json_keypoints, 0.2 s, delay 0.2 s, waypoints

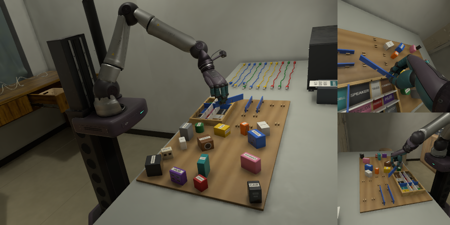R 524 168 885, 0 1 -100, 79 -61 0, 0, tips 15 40 124, 23 54 125, 6 53 126, -10 41 57, -21 39 56. Base. Camera 861 -785 1300, -49 77 -40, 87 47 -17
{"arm": {"points": [523.7, 167.6, 1004.7, 515.7, 174.3, 884.7, 531.5, 162.0, 884.7], "thumb": [14.5, 39.9, 124.3], "index": [23.3, 54.1, 125.4], "middle": [5.5, 53.4, 125.6], "ring": [-9.9, 41.0, 57.3], "little": [-20.9, 39.2, 55.5]}, "base": [0.0, 0.0, 0.000]}

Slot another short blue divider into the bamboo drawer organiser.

{"arm": {"points": [456.1, 198.8, 1004.5, 452.6, 208.3, 884.5, 458.6, 189.2, 884.5], "thumb": [16.8, 56.8, 117.6], "index": [21.7, 46.2, 122.4], "middle": [5.2, 43.9, 120.8], "ring": [-10.0, 41.1, 56.9], "little": [-20.4, 39.4, 55.4]}, "base": [-0.3, 0.7, 0.000]}
